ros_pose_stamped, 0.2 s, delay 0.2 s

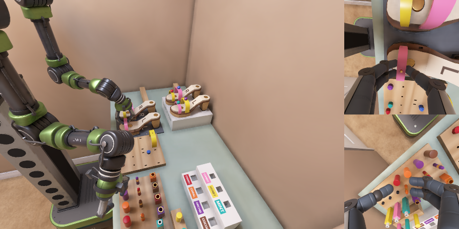R 302 -473 948, 0 1 -100, 58 81 0, 28, tips 0 -24 129, 12 22 130, -12 22 131. L 365 -9 892, -4 1 -100, 100 -2 -4, 12, tips 0 15 145, 12 -15 146, -12 -15 146. Base. Camera 389 -747 1539, 25 72 -64, 96 -29 5
right_pose: {position: {x: 0.3024, y: -0.4734, z: 0.9480}, orientation: {x: -0.307, y: -0.952, z: -0.002, w: 0.002}}
right_gripper: {position: 0.0284}
right_thumb: {thumb_x: 0.0000, thumb_y: -0.0236, thumb_z: 0.1293}
right_index: {index_x: 0.0115, index_y: 0.0219, index_z: 0.1303}
right_middle: {middle_x: -0.0115, middle_y: 0.0220, middle_z: 0.1306}
left_pose: {position: {x: 0.3648, y: -0.0086, z: 0.8918}, orientation: {x: -0.713, y: -0.700, z: 0.011, w: 0.017}}
left_gripper: {position: 0.0124}
left_thumb: {thumb_x: 0.0000, thumb_y: 0.0145, thumb_z: 0.1449}
left_index: {index_x: 0.0115, index_y: -0.0150, index_z: 0.1462}
left_middle: {middle_x: -0.0115, middle_y: -0.0150, middle_z: 0.1465}
base: {forward: 0.0000, left: 0.0000, turn_left: 0.000}

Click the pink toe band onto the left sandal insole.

right_pose: {position: {x: 0.3023, y: -0.4734, z: 0.9480}, orientation: {x: -0.307, y: -0.952, z: -0.002, w: 0.002}}
right_thumb: {thumb_x: 0.0000, thumb_y: -0.0237, thumb_z: 0.1288}
right_index: {index_x: 0.0115, index_y: 0.0223, index_z: 0.1303}
right_middle: {middle_x: -0.0115, middle_y: 0.0219, middle_z: 0.1307}
left_pose: {position: {x: 0.3644, y: -0.0090, z: 0.8866}, orientation: {x: -0.713, y: -0.701, z: 0.011, w: 0.016}}
left_gripper: {position: 0.0000}
left_thumb: {thumb_x: 0.0000, thumb_y: 0.0104, thumb_z: 0.1438}
left_index: {index_x: 0.0115, index_y: -0.0111, index_z: 0.1452}
left_middle: {middle_x: -0.0115, middle_y: -0.0111, middle_z: 0.1455}
base: {forward: 0.0002, left: -0.0001, turn_left: 0.000}
